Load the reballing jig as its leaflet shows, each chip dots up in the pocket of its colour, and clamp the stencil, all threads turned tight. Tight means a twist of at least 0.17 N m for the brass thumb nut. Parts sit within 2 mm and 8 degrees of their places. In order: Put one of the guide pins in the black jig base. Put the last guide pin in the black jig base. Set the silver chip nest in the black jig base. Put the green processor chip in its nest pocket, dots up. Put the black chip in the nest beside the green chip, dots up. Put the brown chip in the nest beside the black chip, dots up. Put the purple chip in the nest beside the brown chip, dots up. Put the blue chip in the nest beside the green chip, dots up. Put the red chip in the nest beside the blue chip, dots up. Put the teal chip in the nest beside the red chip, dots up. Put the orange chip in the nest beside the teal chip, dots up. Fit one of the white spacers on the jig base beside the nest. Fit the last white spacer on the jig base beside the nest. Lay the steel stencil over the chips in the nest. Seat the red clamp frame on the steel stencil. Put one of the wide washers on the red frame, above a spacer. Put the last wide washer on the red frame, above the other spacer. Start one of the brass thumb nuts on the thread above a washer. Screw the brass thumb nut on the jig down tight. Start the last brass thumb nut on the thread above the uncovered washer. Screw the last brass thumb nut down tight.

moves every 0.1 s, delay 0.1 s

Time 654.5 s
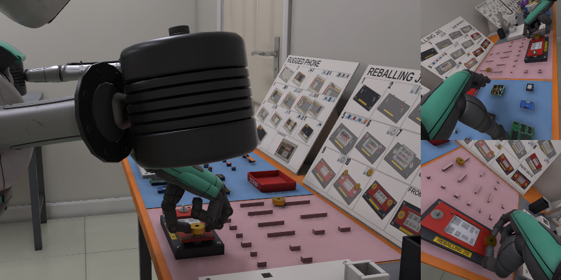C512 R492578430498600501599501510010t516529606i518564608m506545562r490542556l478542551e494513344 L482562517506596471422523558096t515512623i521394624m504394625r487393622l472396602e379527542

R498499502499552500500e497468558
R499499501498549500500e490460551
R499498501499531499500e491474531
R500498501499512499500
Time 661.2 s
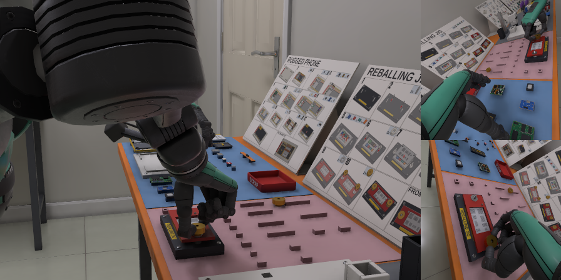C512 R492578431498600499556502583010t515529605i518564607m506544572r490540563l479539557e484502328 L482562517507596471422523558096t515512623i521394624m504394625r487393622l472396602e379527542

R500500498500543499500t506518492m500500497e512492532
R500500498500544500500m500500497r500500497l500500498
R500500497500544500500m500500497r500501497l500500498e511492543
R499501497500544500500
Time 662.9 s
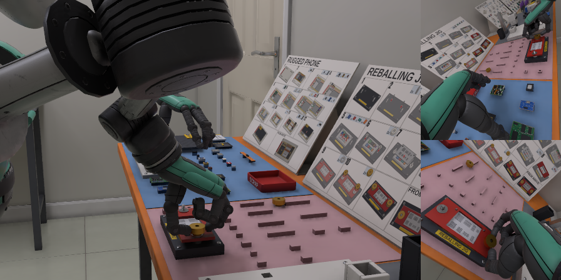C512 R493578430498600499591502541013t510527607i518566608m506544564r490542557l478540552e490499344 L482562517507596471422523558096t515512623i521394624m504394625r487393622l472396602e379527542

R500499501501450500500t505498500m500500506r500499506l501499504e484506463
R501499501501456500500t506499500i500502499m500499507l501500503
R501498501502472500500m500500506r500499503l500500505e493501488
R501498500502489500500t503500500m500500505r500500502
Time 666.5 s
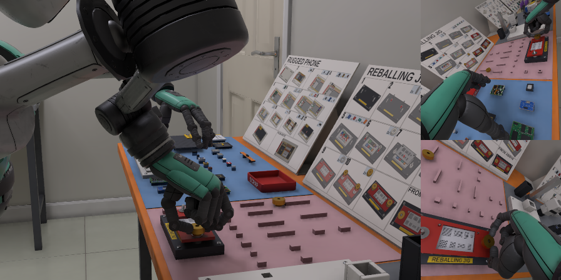C512 R493577429500600500599500489005t508534606i522562608m507544563r490542557l478541552e491497356 L482562517507596471422523558096t515512623i521394624m504394625r487393622l472396602e379527542

Rt502496500i501502500
Rt503494500i498506500m500499503r500500502l500499502
Rt506492500i497507499m500500506r500500504l501498503
Rt507494500i496505500m500500506r500499503l501497503
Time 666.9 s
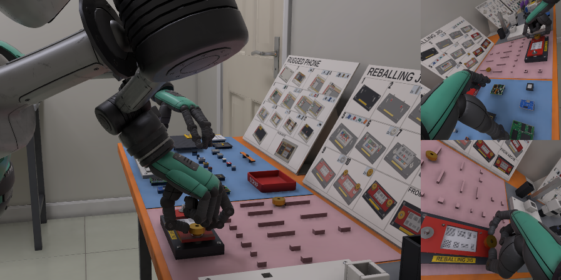C512 R492578431500600500599500489011t510528606i524566608m507543565r490541557l478541552e491497357 L482562518507595471422523558096t515512623i521394624m504394625r487393622l472396602e379527542

Rt505498500i496502500m500500506r500499506l501499505
R500498500m500500504
R502489503500496500500t501501500i497500500m500500503r500500504
R505481508500490500500l500500502e495491491
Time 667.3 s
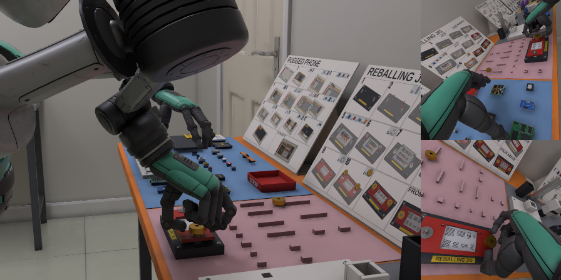C512 R492577430499600500599501489019t516523607i519571608m507543572r490540564l479539557e491497357 L482562517507596471422523558096t515512623i521394624m504394625r487393622l472396602e379527542

R514484520500481500500i498500500r500500501e496493493
R523492532500472500500
R528498538500468499500m500500501
R530501540501466499500
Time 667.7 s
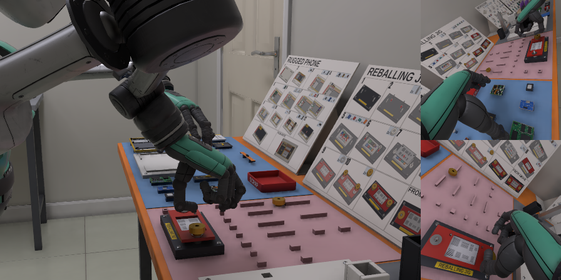C512 R499572441499600499598501522019t517523607i517571608m507543574r490540566l479539559e491497355 L482562517507596471422523558096t515512623i521394624m504394625r487393622l472396602e379527542

R530502540502466499500e506513503
R529503540502466499500e506513508
R529503540502466499500e507516513
R529505540501466500500e508521518
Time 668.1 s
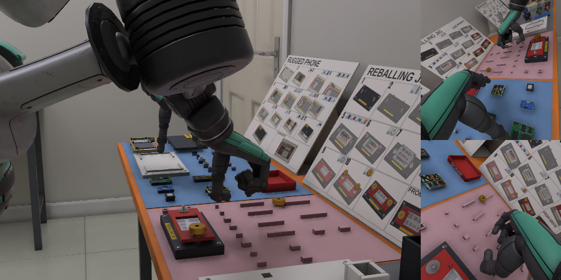C512 R510573456500600500579500561019t517523607i517571608m507543574r490540566l479539559e493501357 L482562517507596471422523558096t515512623i521394624m504394625r487393622l472396602e379527542

R530504540502467499500e508526522
R529503539503468499500e507531528
R528506537502468500500
R527508536501469500500
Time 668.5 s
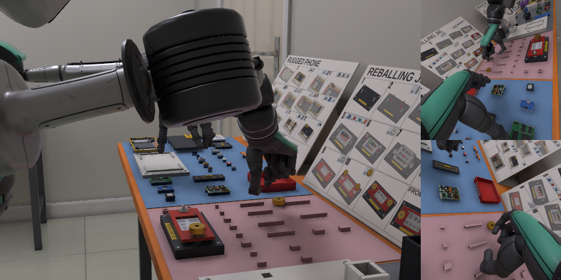C512 R523574473500600501541499591019t517523607i517571608m507543574r490540566l479539559e496511367 L482562517507596471422523558096t515512623i521394624m504394625r487393622l472396602e379527542

R518515526502474500500
R508518515502481500500
R503513505501490499500
hold
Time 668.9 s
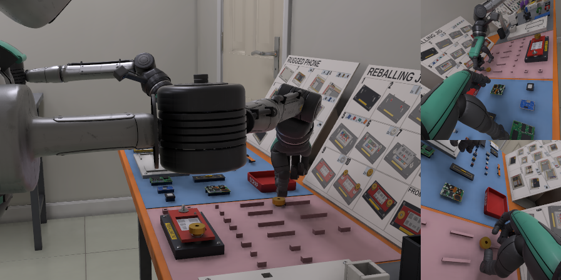C512 R531580484498600502505498600019t517523607i517571608m507543574r490540566l479539559e495527383 L482562517506596471422523558096t515512623i521394624m504394625r487393622l472396602e379527542

R500500500
hold
hold
hold
R500501500
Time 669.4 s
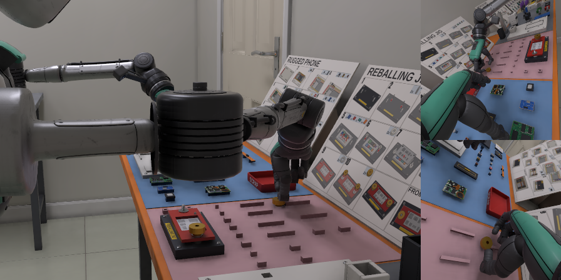C512 R531581484499600502502498600019t517523607i517571608m507543574r490540566l479539559e495528384 L482562517507596471422523558096t515512623i521394624m504394625r487393622l472396602e379527542

R500502500
R500505500
R500507500
R499509500
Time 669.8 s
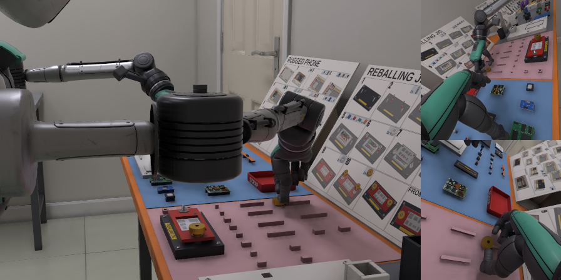C512 R531583484499600502502498600019t517523607i517571608m507543574r490540566l479539559e495529384 L482562517507596471422523558096t515512623i521394624m504394625r487393622l472396602e379527542

R499508500
R499505500
hold
hold
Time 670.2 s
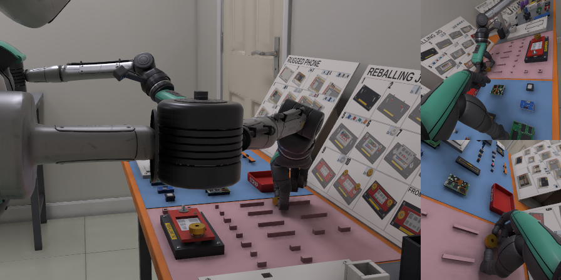C512 R531585484499600502502498600019t517523607i517571608m507543574r490540566l479539559e495530385 L482562517507596471422523558096t515512623i521394624m504394625r487393622l472396602e379527542

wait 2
Rt501503500i501497500
Rt501505500i501495500
Ri501495500
Ri500495500
Ri500495500
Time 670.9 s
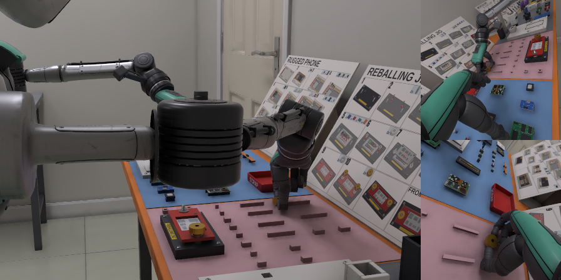C512 R531585484499600502502498600013t517527607i518566608m507543574r490540566l479539559e495530384 L482562517507596471422523558096t515512623i521394624m504394625r487393622l472396602e379527542

Rt500498499i500498499
Rt500501498i501497497m500500498r500500499l500500499
Rt500505497i501494496m500500497r500500497l501500497
Rt500507497m500500497
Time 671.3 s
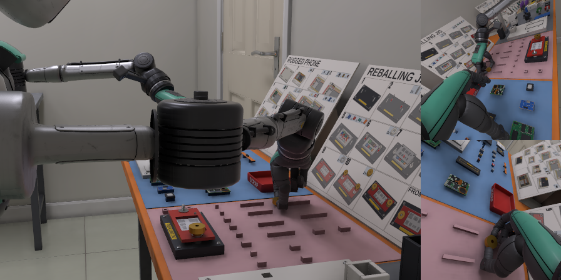C512 R531585484499600502502498600012t517527606i518564607m507543574r490540565l479539559e495530384 L482562517507596471422523558096t515512623i521394624m504394625r487393622l472396602e379527542

R500499500t500507498i501493498m500500497r500500497
Rm500500497r500500497l501500497
Ri501492498m500500497
Rm500500497r500500497
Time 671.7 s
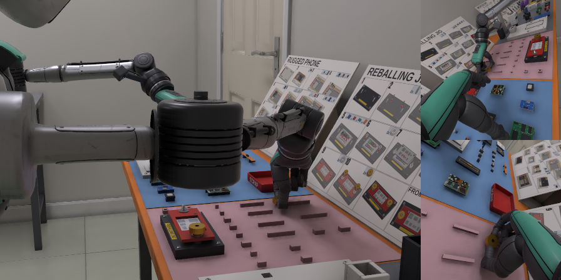C512 R531585484499600502502498600010t517529606i518564607m507543570r491540562l479539556e495530385 L482562517507596471422523558096t515512623i521394624m504394625r487393622l472396602e379527542

R500498500m500500497r500500497l500500498
R499491499
R496482497500501500500m500500497r499501498l500501498e503487493
R485479491500503500500e505481477
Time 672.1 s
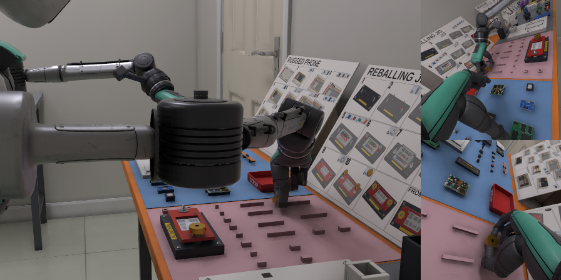C512 R531584484499600502502498600009t518529606i518564608m507543567r491540558l479539553e495530384 L482562517507596471422523558096t515512623i521394624m504394625r487393622l472396602e379527542

R472481483500505500500e507478465
R462484477500506501500i501491496m500501498r500501499l500501499e505475459
R457488474500507501500
R455491473500507501500
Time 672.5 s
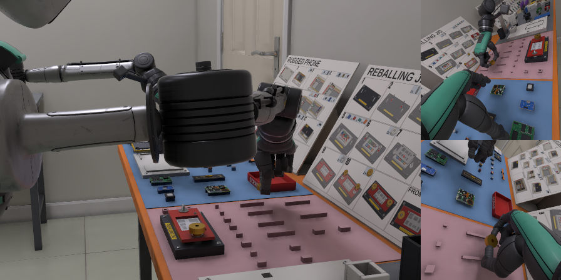C512 R518576477499600503510497599009t518530606i518564608m507544564r490541557l479540552e497517367 L482562517507595471422523558096t515512623i521394624m504394625r487393622l472396602e379527542

R455492473500507501500i502492496m500501499r500501499l500501499
R455492474500507501500e494476472
R456492474499506500500e492475477
R459495476499506500500r499501499
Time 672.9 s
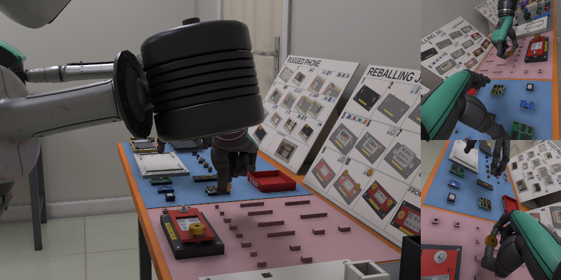C512 R499572465500600504520497598010t518530606i518564608m507545562r490542556l478542551e495507354 L482562517506595471422523558096t515512623i521394624m504394625r487393622l472396602e379527542

R464498478499506501500
R476507486499504501500
R489513494500502500500
R497510498
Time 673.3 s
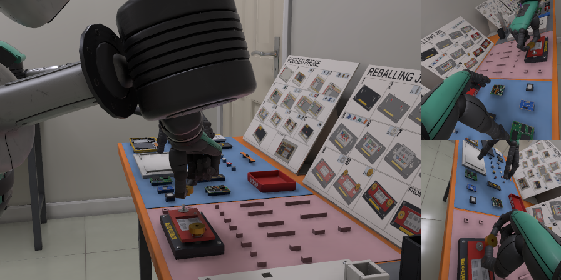C512 R486573458500600503527497596010t518530606i518564608m507545562r490542556l478542550e494506350 L482562517507596471422523558096t515512623i521394624m504394625r487393622l472396602e379527542

R500503499499500501500
R500499500
R499499500500500500500
hold
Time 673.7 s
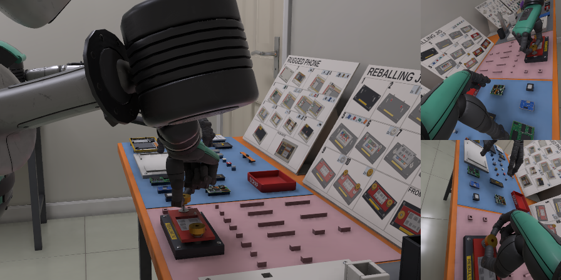C512 R486575457499600502527498596010t518530606i518564608m507545562r490542556l478542550e494506350 L482562517507596471422523558096t515512623i521394624m504394625r487393622l472396602e379527542

hold
R501500500501500498500
R501501500501500497500
R500503500501500498500
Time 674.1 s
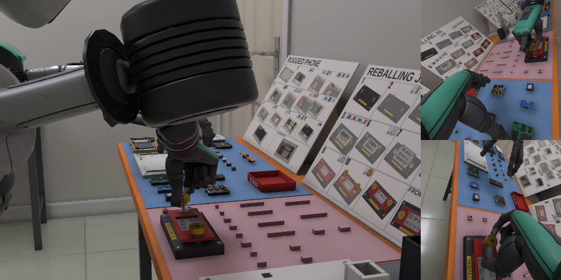C512 R486575457500600503527497596010t518530606i518564608m507545562r490542556l478542550e494506350 L482562517507596471422523558096t515512623i521394624m504394625r487393622l472396602e379527542

R500505500
R500505500
R500505500
hold
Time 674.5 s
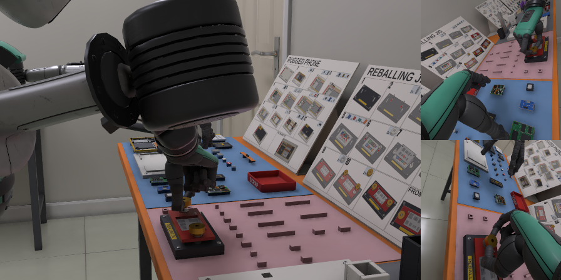C512 R486577457502600504527495596010t518530606i518564608m507545562r490542556l478542550e494507350 L482562517507596471422523558096t515512623i521394624m504394625r487393622l472396602e379527542

hold
R500501499499522500500e504509508
R500501499499544500500
R499501499500554500500
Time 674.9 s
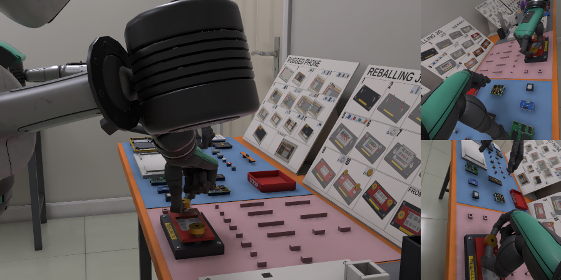C512 R486577457502600503538496592010t518530606i518564608m507545562r490543556l478542550e495509351 L482562517507596471422523558096t515512623i521394624m504394625r487393622l472396602e379527542

R499500499500556499500e501496551
R499500500500556499500
R499500500499556499500e492496559
R499501500499557499500e489500556
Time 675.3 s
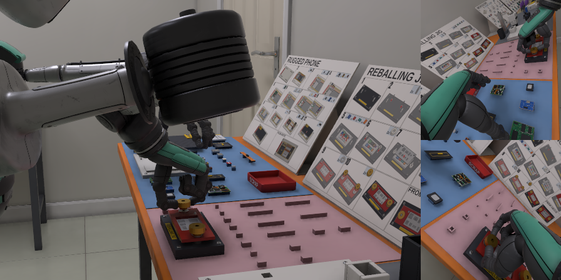C512 R486577457503600501593496537010t518530606i519564608m507545562r490542556l478542550e496510370 L482562517507596471422523558096t515512623i521394624m504394625r487393622l472396602e379527542

R499500500499554499500e485501552
R499500500499536500500
R500500500499514500500
hold
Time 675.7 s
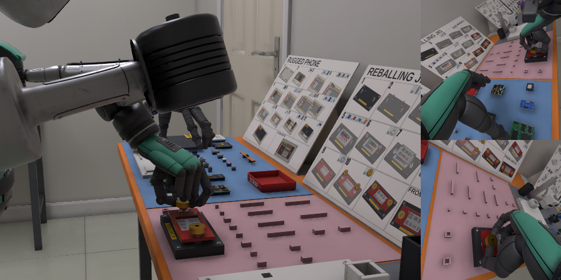C512 R485577457503600498594496467010t517530606i518564608m507545562r490543556l478542550e491510389 L482562518507596471422523558096t515512623i521394624m504394625r487393622l472396602e379527542

hold
R501500501502500502500t501504499i500493497
R502500501504500504500t500501500i500497499
R501500501503499503500t500499500i501500500
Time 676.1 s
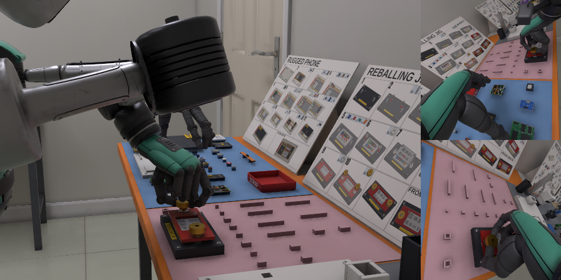C512 R485577457501600499594498465010t517529606i518564608m507545562r490542556l478542550e492511388 L482562517507595471422523558096t515512623i521394624m504394625r487393622l472396602e379527542

R500500501t500499499i501501500
R499499502500498501500t500498500i500502500
R497498502t500498500i500503500
R496496501500498500500t499495500i499506500m500500501r500500501l500500501e498493501
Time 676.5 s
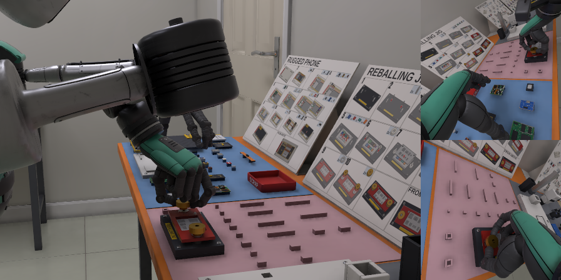C512 R485577458499600501594501467013t517528606i518565608m507545562r490543556l478542550e492511388 L482562517507596471422523558096t515512623i521394624m504394625r487393622l472396602e379527542

R496495501500498500500t499491500i498511499m500499505r500500503l500499503e496486501
R497494501500498500500t498488505i496517504m500498507r501497505l501497504e496487501
R497493501500498500500t498485512i497518513m500498507r500498506l500499504e496490502
R497495501500498500500t499484516i499513516m500500506r500499503l500499503e498492499
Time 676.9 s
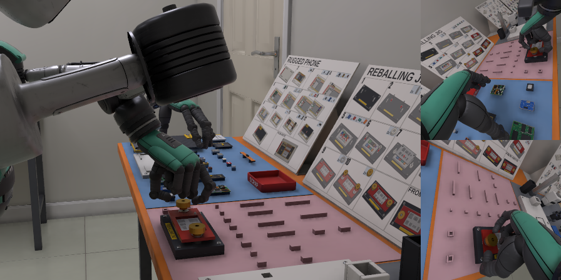C512 R484575458499600501595501470030t516517609i515581611m507543568r490541559l478540554e491506388 L482562517507596471422523558096t515512623i521394624m504394625r487393622l472396602e379527542

R497495501500498500500t500485513i500510512m500500505r500500502l500500502
R496496501500498500500t503491506r500500502l501500502
R496496501500498500500t502496502
R497498500500498500500t501499500r500500502l501500502
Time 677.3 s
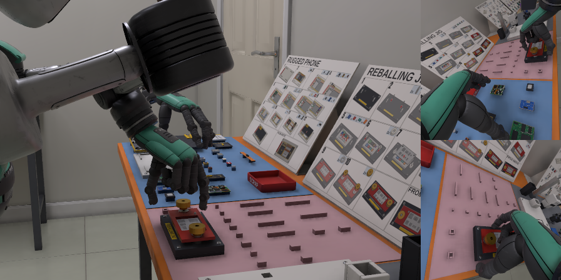C512 R483574459499600501596501472053t515501624i515594625m507543573r490540562l478539556e490504388 L482562517507596471422523558096t515512623i521394624m504394625r487393622l472396602e379527542

R495500500500498500500t498499500r500500502l500500502
R487500498r500500502
R479500496r500500502
R480500496l501500501
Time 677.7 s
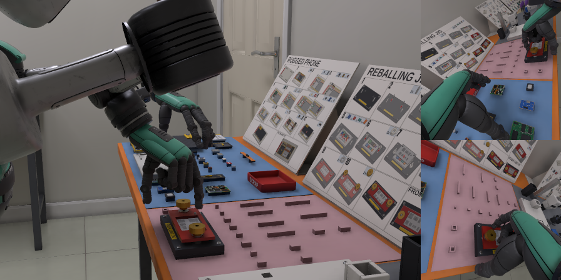C512 R479573458499600501597501475054t515500624i515595626m507543574r490540565l478540559e490504389 L482562517506596471422523558096t515512623i521394624m504394625r487393622l472396602e379527542

R485500498e500506505
R488500502i501494501e500507506
R489500506i501492501
R492499511i503490501
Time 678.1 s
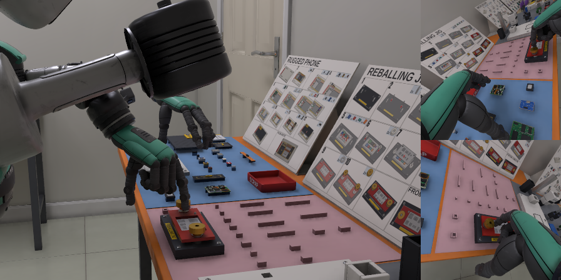C512 R473573457499600501597501474058t515499624i513601624m507543574r490540566l479539559e490506391 L482562517506596471422523558096t515512623i521394624m504394625r487393622l472396602e379527542

R496499514i504489502
R502500515i505492502
R508500517i506496502
R511501511
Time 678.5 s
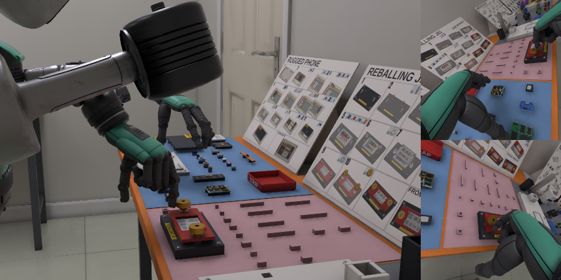C512 R471573461500600501596501473051t515499624i513587626m507543574r490540566l479539559e488506395 L482562517507596471422523558096t515512623i521394624m504394625r487393622l472396602e379527542

R511500503i502505500
R510499497i500505499
R509500493i498506499e506504490
R507500490i498508499e506505490
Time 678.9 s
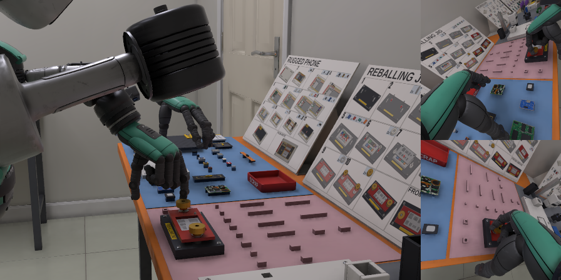C512 R475573464499600501597501475051t515499624i518587627m507543574r490540566l479539560e488507395 L482562517507596471422523558096t515512623i521394624m504394625r487393622l472396602e379527542

R503500487i498509499
R498500485i497507498e503497491
R494499487i496502499e500491494
R490499492i496498500
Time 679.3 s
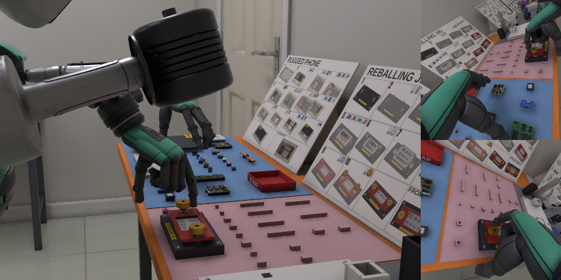C512 R477573460499600501597501475057t515499624i518599625m507543574r490540566l479539560e490508391 L482562517506595471422523558096t515512623i521394624m504394625r487393622l472396602e379527542

R488500497i496496500
R489500502i497494501
R490500506i499492501
R492499510i501491502
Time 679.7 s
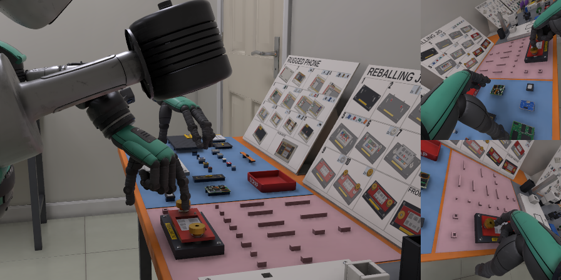C512 R473573458499600501597501474058t515499624i511601623m507543574r490540566l479539560e489506392 L482562517506596471422523558096t515512623i521394624m504394625r487393622l472396602e379527542

R496500513i503489503
R501500516i504489503
R507500517i504491502
R512501517i504493501
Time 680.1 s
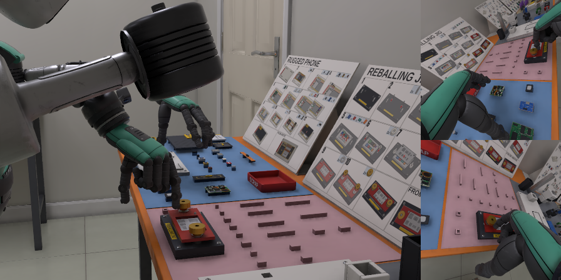C512 R471573459500600499596500472055t515499624i511594625m507543574r490540566l479539560e488507395 L482561516507596471422523558096t515512623i521394624m504394625r487393622l472396602e379527542

R514503509i504503500
R512500499i503507500
R509499492i502508500e506504490
R506499489i500509499
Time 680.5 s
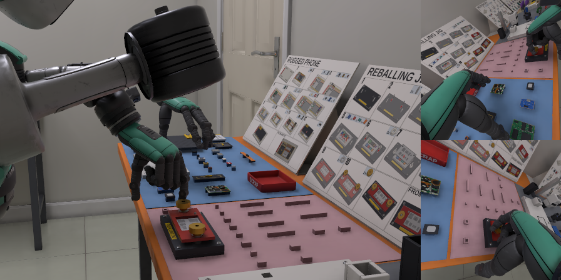C512 R475573464499600500597501474050t515499624i517586626m507543574r490540566l479539560e488507395 L482562518506595471422523558096t515512623i521394624m504394625r487393622l472396602e379527542

R503500487i498510498
R499500486i495509498
R494500487i494504499e501494494
R490499491i495499500e498492499
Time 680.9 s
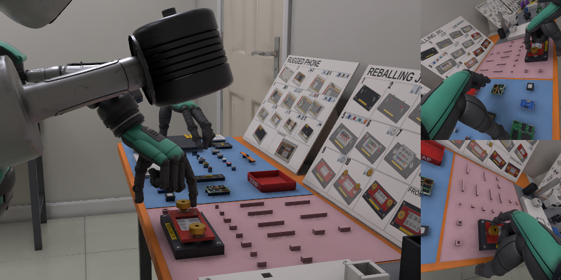C512 R477574460499600501597501475057t515499624i519599625m507543574r490540566l479539560e491508391 L482562518506595471422523558096t515512623i521394624m504394625r487393622l472396602e379527542

R488499496i497496501
R489500502i498494501
R490501507i500493501
R493500510i502491502
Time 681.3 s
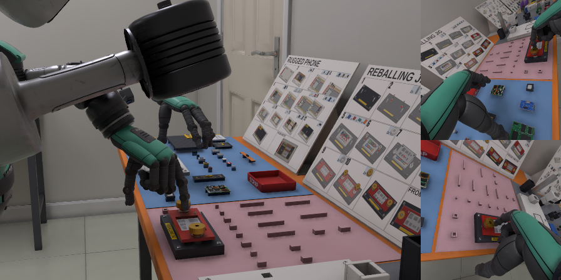C512 R472573458499600501597501474058t515499624i511601624m507543574r490540566l479539560e489506392 L482562517507596471422523558096t515512623i521394624m504394625r487393622l472396602e379527542

R496500513i504490502
R502499515i504491502
R506499517i505490502
R510499517i506490502
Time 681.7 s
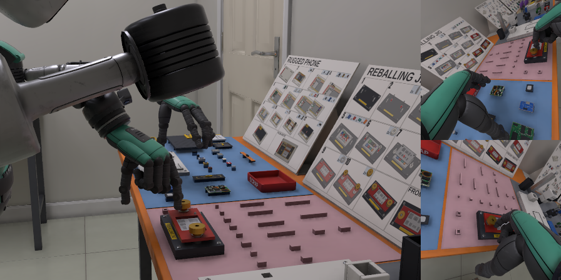C512 R471574459499600499596500471056t515499624i511598624m507543574r490540566l479539560e488507395 L482562516507596471422523558096t515512623i521394624m504394625r487393622l472396602e379527542

R513500517i506490502
R514500514i507489502
R514500511i507491502e505502491
R510501507i508489503e507504488
